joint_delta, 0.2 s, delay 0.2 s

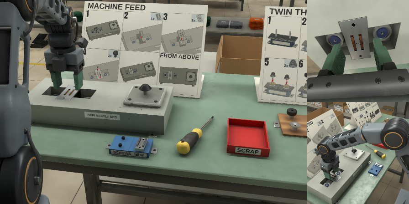R joints -9 27 92 0 62 11, 539 71 89, -1 0 -100, -4 -100 0, 55. Torso joints 458. Base. Camera -324 -314 516, 87 13 -48, 15 -99 -1

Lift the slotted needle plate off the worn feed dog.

R499509513501476500500 B500500500
